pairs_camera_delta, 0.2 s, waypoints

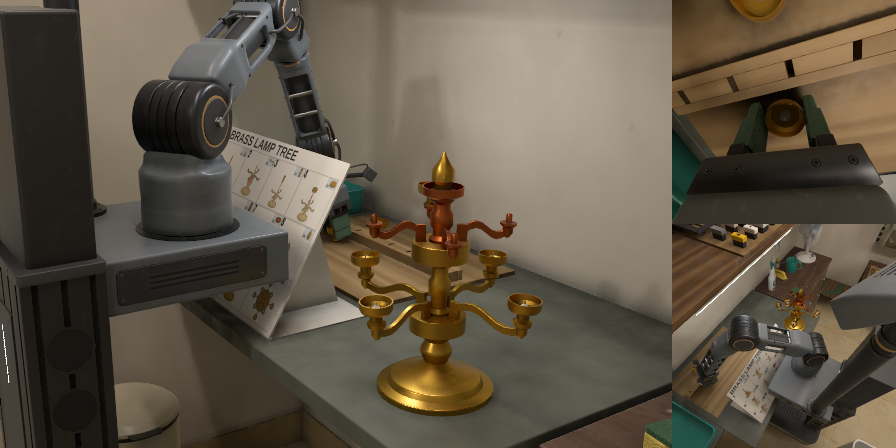R 0 10 1761, 22 90 38, 48 24 -84, 44. Base. Camera 533, 1 -96 -28

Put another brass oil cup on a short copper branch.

position x=+0 y=+0 z=+0 grip=-13 | base forward=+0 left=+0 turn_left=+0.0
